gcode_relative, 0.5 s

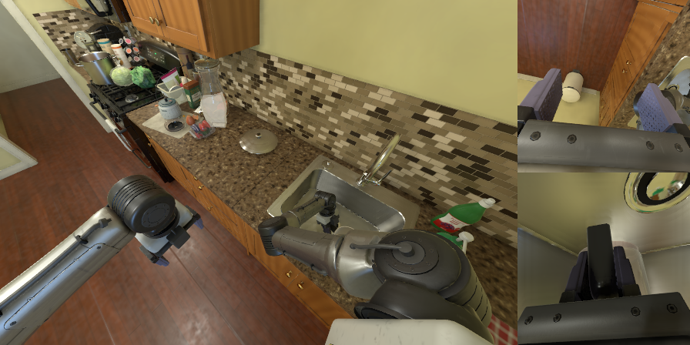R 118 -535 828, -48 17 -86, -33 -95 0, 26. L 443 -70 1232, 0 0 -100, 0 -100 0, 94. Base. Head -54 50. Camera 205 -62 1657, 37 -52 -77, -81 -58 0

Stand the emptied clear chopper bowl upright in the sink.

T1 G91 G1 X0.0 Y0.1 Z-31.2 A0.0 B0.0 C0.0 S0.2
